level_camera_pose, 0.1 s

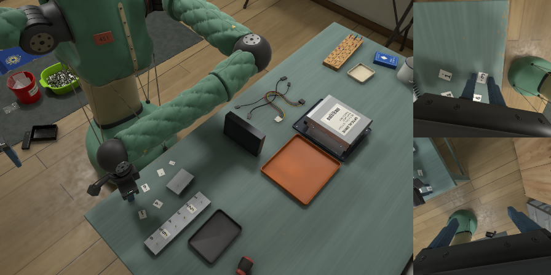R -482 671 378, 0 100 0, -82 0 -57, 110. L -212 907 449, 0 100 0, -52 0 85, 26. Camera 919, 2 81 59, 100 -3 0
R380668344500600500418500443110 L447727362500600500448500585026

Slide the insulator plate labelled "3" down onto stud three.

hold
